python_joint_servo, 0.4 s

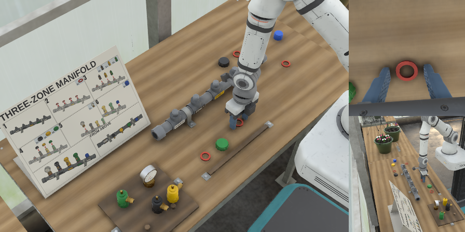R joints -18 45 132 2 4 22, 407 114 15, -1 0 -100, -10 -99 0, 50. Torso joints 590. Base. Camera -47 947 1228, 41 -46 -79, -75 -67 0
arm.servo_j([-0.315, 0.781, 2.307, 0.032, 0.062, 0.384])
arm.gripper.move(0.050)
torso.move(0.590)
base.move(0.000, 0.000, 0.000)

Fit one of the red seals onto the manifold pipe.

arm.gripper.move(0.023)
